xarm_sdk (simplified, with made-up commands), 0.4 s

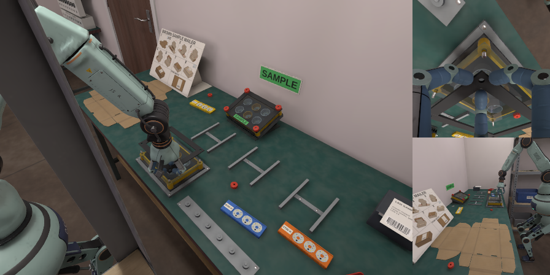R 408 -112 86, 10 11 -99, -29 95 7, 25, tips 0 -20 132, 17 10 132, -19 10 134. Base. Camera 161 -619 694, 48 59 -65, 75 -66 -4
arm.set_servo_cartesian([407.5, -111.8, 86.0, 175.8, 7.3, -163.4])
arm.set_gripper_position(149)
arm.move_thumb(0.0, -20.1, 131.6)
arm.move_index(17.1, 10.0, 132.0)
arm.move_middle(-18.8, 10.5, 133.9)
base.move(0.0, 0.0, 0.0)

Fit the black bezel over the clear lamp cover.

arm.set_servo_cartesian([392.3, -123.3, 79.2, 174.3, 7.2, -164.1])
arm.set_gripper_position(60)
arm.move_thumb(0.0, -12.2, 127.5)
arm.move_index(4.1, 4.0, 124.0)
arm.move_middle(-0.8, 1.5, 118.9)
